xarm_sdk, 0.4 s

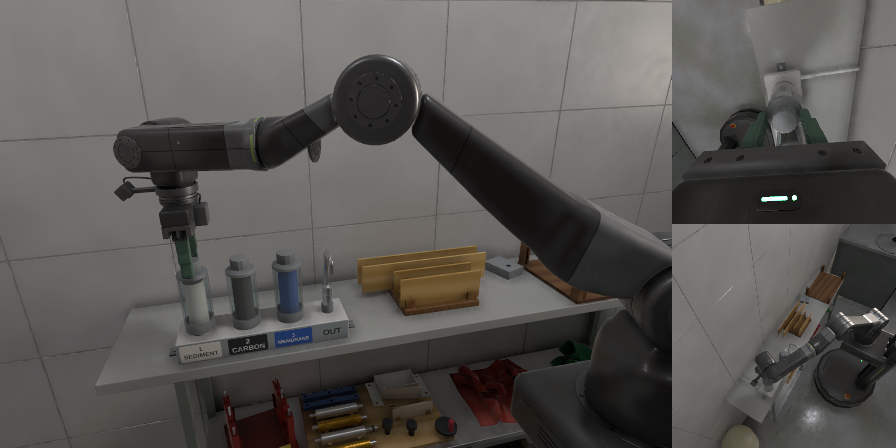R 433 628 185, 0 0 -100, 100 -3 0, 47. Base. Camera -279 491 500, 92 -18 -34, -20 -98 -3
arm.set_servo_cartesian([433.0, 628.4, 185.3, 179.8, 0.0, 88.4])
arm.set_gripper_position(364)
base.move(0.0, 0.0, 0.0)

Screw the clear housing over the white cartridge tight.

arm.set_servo_cartesian([433.2, 628.1, 185.8, 180.0, 0.1, 139.2])
